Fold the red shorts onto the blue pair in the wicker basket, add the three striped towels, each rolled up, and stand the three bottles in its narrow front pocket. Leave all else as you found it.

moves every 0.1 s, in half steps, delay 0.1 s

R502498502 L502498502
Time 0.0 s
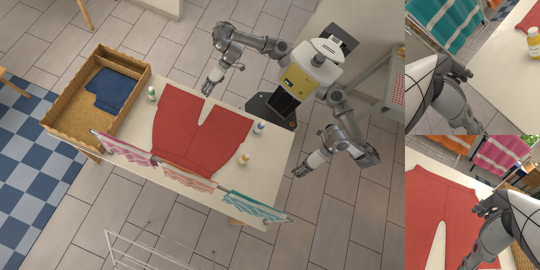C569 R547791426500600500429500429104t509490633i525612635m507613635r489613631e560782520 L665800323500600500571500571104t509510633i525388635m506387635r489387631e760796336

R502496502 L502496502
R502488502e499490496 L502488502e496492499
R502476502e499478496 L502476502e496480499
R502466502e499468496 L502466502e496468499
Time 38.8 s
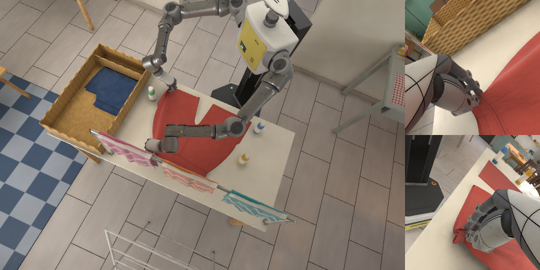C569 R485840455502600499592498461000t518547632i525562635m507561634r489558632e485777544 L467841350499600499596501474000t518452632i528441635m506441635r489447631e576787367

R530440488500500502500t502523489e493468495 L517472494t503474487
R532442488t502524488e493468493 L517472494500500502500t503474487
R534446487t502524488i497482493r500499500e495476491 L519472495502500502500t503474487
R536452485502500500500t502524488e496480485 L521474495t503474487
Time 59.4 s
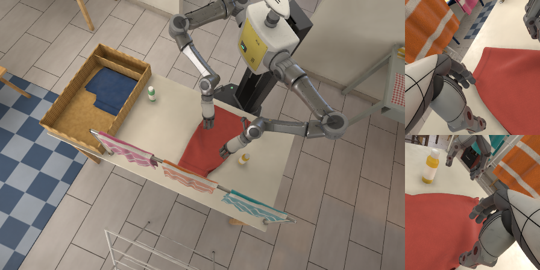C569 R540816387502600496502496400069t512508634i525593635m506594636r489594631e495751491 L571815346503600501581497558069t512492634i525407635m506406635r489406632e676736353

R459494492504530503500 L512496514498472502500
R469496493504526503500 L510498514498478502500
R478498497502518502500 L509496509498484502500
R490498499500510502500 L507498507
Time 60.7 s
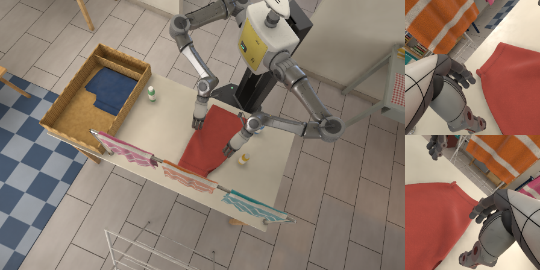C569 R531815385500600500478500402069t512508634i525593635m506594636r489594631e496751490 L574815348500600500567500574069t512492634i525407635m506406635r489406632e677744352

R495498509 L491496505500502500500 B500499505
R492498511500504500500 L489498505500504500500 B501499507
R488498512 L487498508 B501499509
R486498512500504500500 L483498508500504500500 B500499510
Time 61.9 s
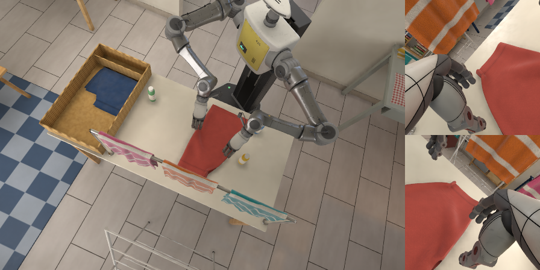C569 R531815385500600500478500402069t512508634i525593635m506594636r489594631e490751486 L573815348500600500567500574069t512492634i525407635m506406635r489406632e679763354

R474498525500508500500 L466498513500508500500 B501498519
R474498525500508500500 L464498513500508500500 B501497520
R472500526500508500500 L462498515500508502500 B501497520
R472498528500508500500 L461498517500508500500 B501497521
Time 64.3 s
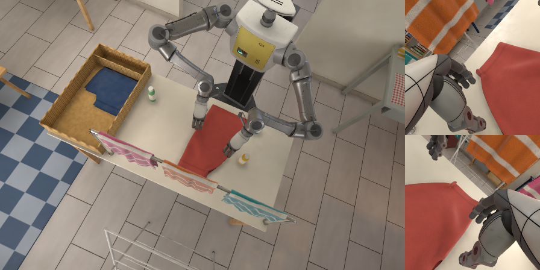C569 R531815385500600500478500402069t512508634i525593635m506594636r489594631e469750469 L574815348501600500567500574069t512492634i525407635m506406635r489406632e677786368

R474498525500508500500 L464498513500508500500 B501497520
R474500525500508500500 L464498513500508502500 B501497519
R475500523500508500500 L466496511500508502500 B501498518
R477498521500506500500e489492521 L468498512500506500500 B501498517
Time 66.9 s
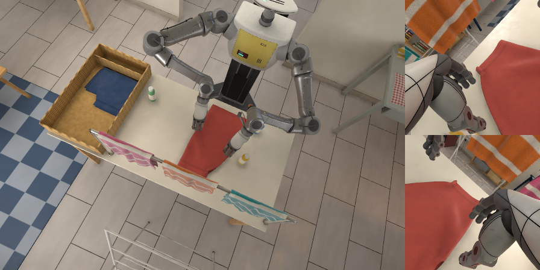C569 R531819383500600499475499403069t512508634i525593635m506594636r489594631e466754459 L575819351500600500562500578069t512492634i525407635m506406635r489406632e677793378

R505556480498512502500 L514558526498476502500
R504554484498512502500e520542477 L512556526498478500500
R503552490498510502500e517538482 L509552520498480500500
R503548494496508499500e514540490 L506548515498482500500
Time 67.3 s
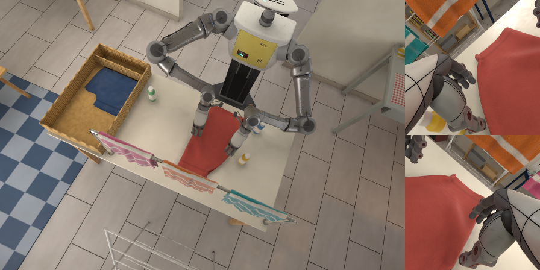C569 R532832379499600498467498405069t512508634i525593635m506594636r489594631e469764454 L577832356499600498548502588069t512492634i525407635m506406635r489406632e677803384

R501548496498506500500 L504546513500488500500
R502544498 L505544511500494500500
R502540498500504500500 L505542509500496500500
R502536500 L503538507500496500500
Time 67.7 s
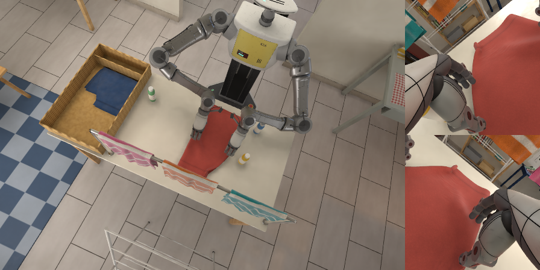C569 R532842378499600498464498407069t512508634i525593635m506594636r489594631e472772453 L578842358499600498540502591069t512492634i525407635m506406635r489406632e677810388

R500528500498502502500 L501528504498496500500
R500520502 L501520504e498504502
Le500500498
R502502502
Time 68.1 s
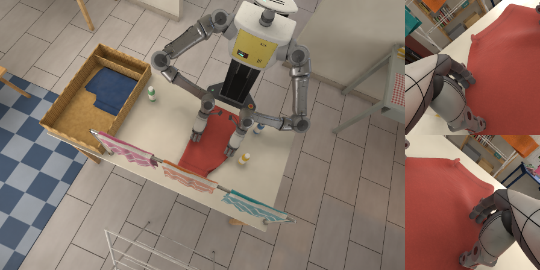C569 R532848378499600497462497407069t512508634i525593635m506594636r489594631e473775453 L579848358499600497538503592069t512492634i525407635m506406635r489406632e677811389

hold
L502502500502500500500
hold
hold
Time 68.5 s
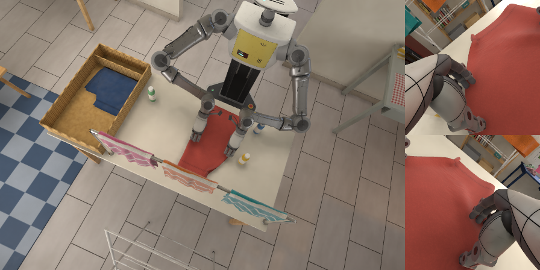C569 R532849378499600497462497407069t512508634i525593635m506594636r489594631e473776453 L579848358499600497538503592069t512492634i525407635m506406635r489406632e677812389

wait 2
R502498498
R505498497
R504498499
hold
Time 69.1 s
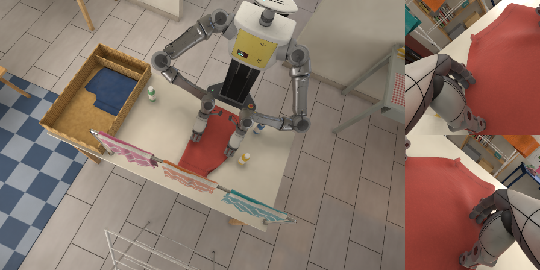C569 R533848377499600497462497407069t512508634i525593635m506594636r489594631e473776453 L579848358499600498538503592069t512492634i525407635m506406635r489406632e677812389

hold
L502502502
R502502500 L502506502
R502506500 L502510502
R502508500 L502516502
R500510498 L504520503
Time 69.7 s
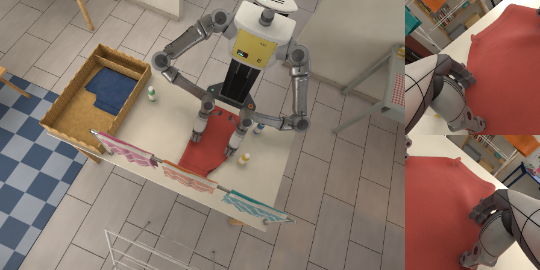C569 R533849378499600497462497407069t512508634i525593635m506594636r489594631e473777453 L578848358498600497538504592069t512492634i525407635m506406635r489406632e677812389

R502500498 L502502498500500500500
hold
R503498496
hold
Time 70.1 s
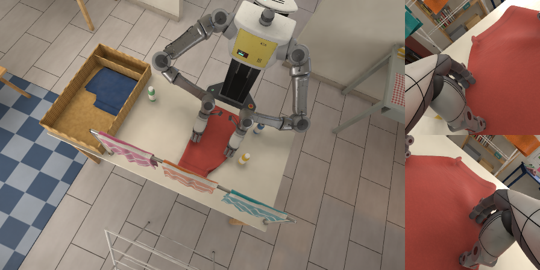C569 R533850377499600497462497407069t512508634i525593635m506594636r489594631e473777453 L578848358498600496538504592069t512492634i525407635m506406635r489406632e677812389

hold
L502500498500500500500
hold
hold
L502504502
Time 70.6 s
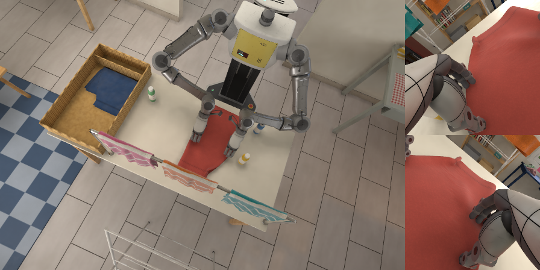C569 R533850377499600497462497407069t512508634i525593635m506594636r489594631e473777453 L578847357498600496538505592069t512492634i525407635m506406635r489406632e677812389

hold
hold
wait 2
R500490500 L502492500500500500500
R500478500 L502482500
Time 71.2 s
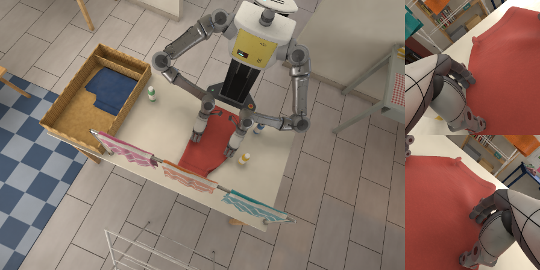C569 R533849377499600497462497407069t512508634i525593635m506594636r489594631e473776453 L578847357498600496538505592069t512492634i525407635m506406635r489406632e677812389

R500466500 L502468502
R501456504 L503460507
R501454504 L503458507
R502456502e495466495 L503460507
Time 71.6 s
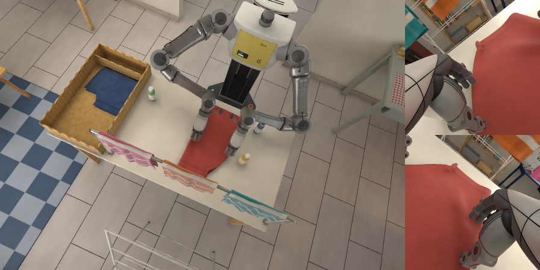C569 R533840377499600497462497407069t512508634i525593635m506594636r489594631e471772453 L578839357498600496538505592069t512492634i525407635m506406635r489406632e677809387

R500456500 L501460504
R500458502 L502462502
R500464502 L502470502
R500474502 L502476502e497484490
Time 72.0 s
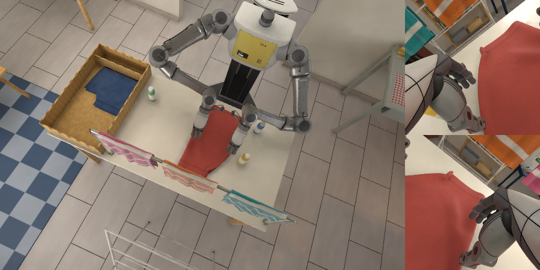C569 R533832377499600497462497407069t512508634i525593635m506594636r489594631e470765453 L579832358498600496538505592069t512492634i525407635m506406635r489406632e676806385

R500486500
L502496502
hold
R502498502
Le501494496
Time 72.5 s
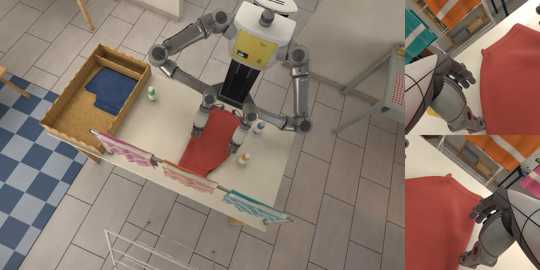C569 R532830377499600497462497407069t512508634i525593635m506594636r489594631e470764453 L579830358498600496538505592069t512492634i525407635m506406635r489406632e676805384

Le509460477
Le516422460
Le514406458
Le508402461
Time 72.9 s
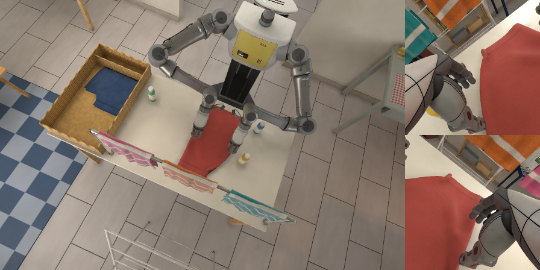C569 R533830377499600497462497407069t512508634i525593635m506594636r489594631e470764453 L579830358498600495538505592069t512492634i525407635m506406635r489406632e678791377

Le503398464
Le498400469
Le487406476
Le483404479
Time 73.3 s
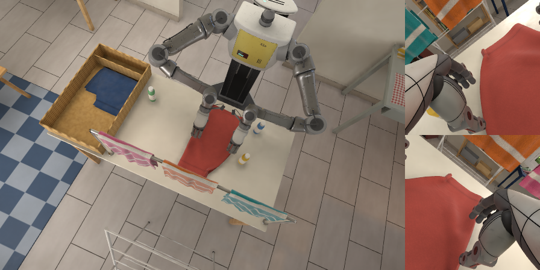C569 R533830377499600497462497407069t512508634i525593635m506594636r489594631e470764453 L579830358498600495538505592069t512492634i525407635m506406635r489406632e678769370

Le476410484
Le481440491
hold
hold
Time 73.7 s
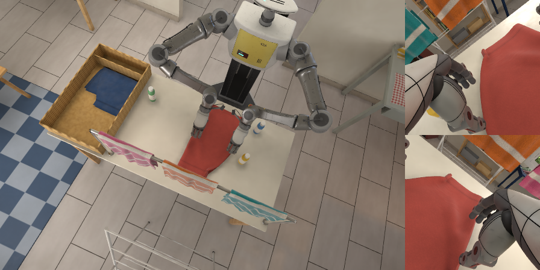C569 R533830377499600497462497407069t512508634i525593635m506594636r489594631e470764453 L579830358498600495538505592069t512492634i525407635m506406635r489406632e675756368

hold
R500508502 L500508502
R500518502 L500518502
R500530502 L500530502e494514499
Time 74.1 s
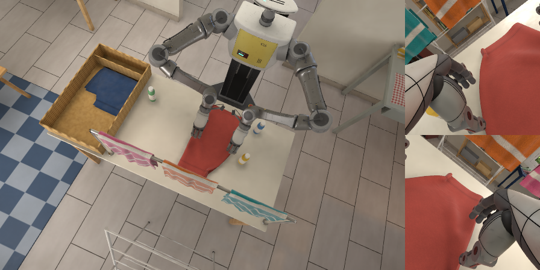C569 R532832377499600497462497407069t512508634i525593635m506594636r489594631e471765453 L579832358498600496538505592069t512492634i525407635m506406635r489406632e674758368

R499538504 L502538502502500500500e490522501
R499540504 L500538502
R502540502 L502540502
R502542502 L502542502500500498500
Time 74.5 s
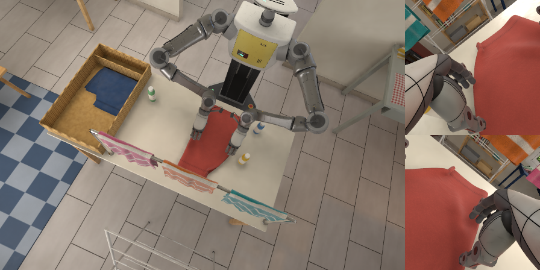C569 R532841377499600497462497407069t512508634i525593635m506594636r489594631e472772453 L579841358498600497538504592069t512492634i525407635m506406635r489406632e673763369

R500538502e506524499 L500538502
R499532504e507516497 L500530502502500500500
R502522502 L500522502
R502510502 L502510502
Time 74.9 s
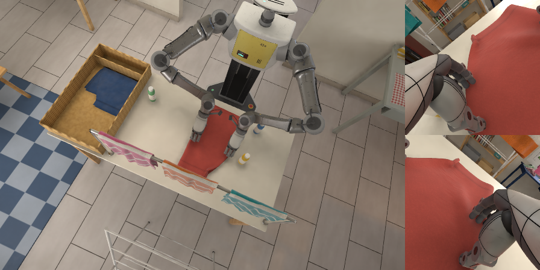C569 R532848377499600497462497407069t512508634i525593635m506594636r489594631e473776453 L578848358499600498538502592069t512492634i525407635m506406635r489406632e672768369

hold
hold
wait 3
L500498500
R499498504
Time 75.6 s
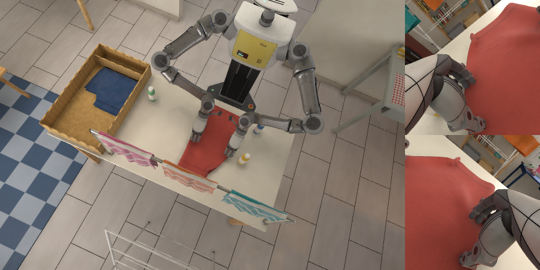C569 R532849377499600497462497407069t512508634i525593635m506594636r489594631e473776453 L579849358499600498538502592069t512492634i525407635m506406635r489406632e673769369

hold
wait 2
R502500500 L502500502
R502504500 L502504502
R500506502 L502506500
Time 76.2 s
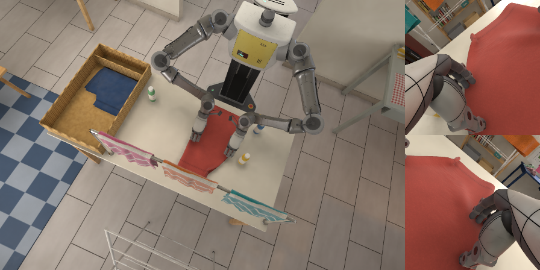C569 R532849377499600497462497407069t512508634i525593635m506594636r489594631e473776454 L579849358499600498538502592069t512492634i525407635m506406635r489406632e673769369

R500506502 L500506502
R500504502 L500508502
R500504502 L500508502
R500506502 L500508502
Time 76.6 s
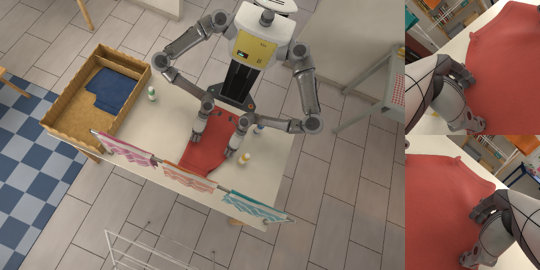C569 R532850377498600497462497407069t512508634i525593635m506594636r489595631e473777454 L579851358499600498538502592069t512492634i525407635m506406635r489406632e672770369

L502508500
hold
R500506502r499498501
Rt500501500i500499500r499496501 Lt500498500i500501500r500503500
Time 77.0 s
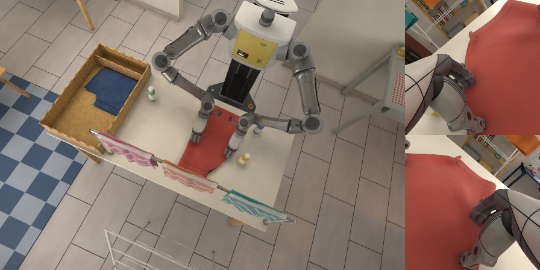C569 R532851377498600497463496407069t512508634i525593635m506594636r489596631e473777454 L579851358499600498538502592069t512492634i525407635m506407635r489406632e672770369

R500504502502502498500t500508499i499495500m500498499r500492500 Lt500492500i500504500m500502500r500506500
R500506502t501514499i499492500m500496499r500492500 Lt501486499i500507500m500504500r500506500
Rt501520498i499489499m500494499r500493500 Lt501483499i500509500
Rt501514499i500492500m500495500r500494500 Lt501486499m500505500r500503500
Rt500507500m500495500r500493500 Lt500492500i500506500m500505500r500505500
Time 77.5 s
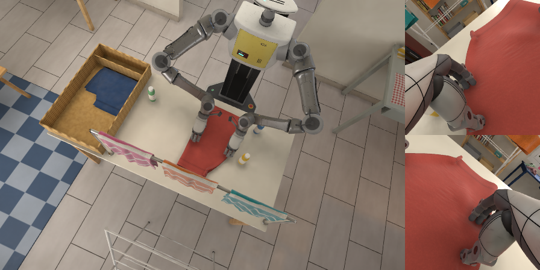C569 R532851378499600498462498408049t514521633i524584635m506589634r489589631e473778453 L579851358499600498538502592055t513482633i525413635m506410635r489412632e672770369

R498504500t499501500i500499500 Lt500496500i500503500r500504500
Rt499497500i500502500m500500501r499500500 Lt499501500i500501500m500501500r500500499
R500506502t498492501i500506501m500502501r500504500 L502508502t499505500i500497500m500499500r500496500
Rt498491501i501506501m500503501r500505500 Lt499507500i500496500m500498500r500495500
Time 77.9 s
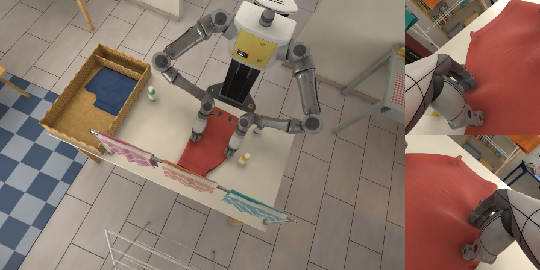C569 R532851377499600498462498408047t514522633i524583635m506586635r489585631e473778453 L578851358499600498538502592051t513481633i525415635m506413635r489415631e672770369

Rt498490501i501506500r500504500 Lt499507500i500496500
Rt498490500m500502500 Lt499507500
Ri500504500 Lt499507501i500497500
Rt499492500 Lt499507501
